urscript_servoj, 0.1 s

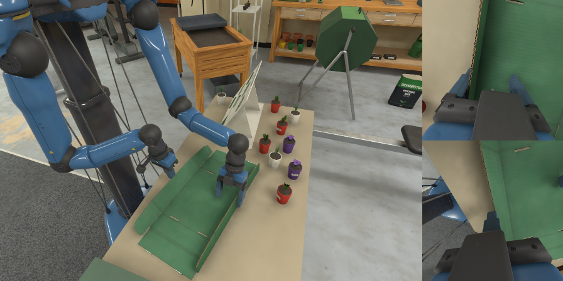R joints -36 -13 124 5 -101 -52, 312 -24 861, 9 17 -98, 100 -3 9, 0. L joints -15 20 76 19 -88 -74, 552 18 821, 6 -34 -94, -100 -2 -5, 80. Torso joints 693. Base. Camera 792 -465 1573, -41 64 -65, 85 52 -3
servoj([-0.6256, -0.2266, 2.1636, 0.0842, -1.7657, -0.9039]) # right
rq_move(255) # right
servoj([-0.2557, 0.3453, 1.3284, 0.3250, -1.5288, -1.2978]) # left
rq_move(38) # left
set_torso([0.693])
set_base([0.000, 0.000, 0.0000])

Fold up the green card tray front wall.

servoj([-0.5786, -0.1673, 2.1164, 0.0758, -1.7515, -0.9552]) # right
servoj([-0.2582, 0.3373, 1.3065, 0.3237, -1.4943, -1.3056]) # left
rq_move(37) # left
set_torso([0.692])
set_base([0.000, 0.000, 0.0003])
